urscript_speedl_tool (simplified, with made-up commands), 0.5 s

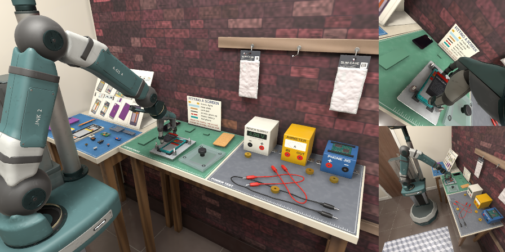R -106 462 903, 0 100 1, 57 -1 82, 45, tips 15 6 124, 15 87 125, 6 44 66. Base. Camera 533, -2 42 91, 100 4 0

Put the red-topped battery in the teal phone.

speedl(in_tool([-0.004, 0.009, 0.051, 0.00, 0.00, 0.00]), a=5)
rq_move(177)
set_thumb([0.000, 0.000, 0.000])
set_index([0.000, 0.000, 0.000])
set_middle([0.000, 0.000, 0.000])
set_base([0.000, 0.000, 0.000])
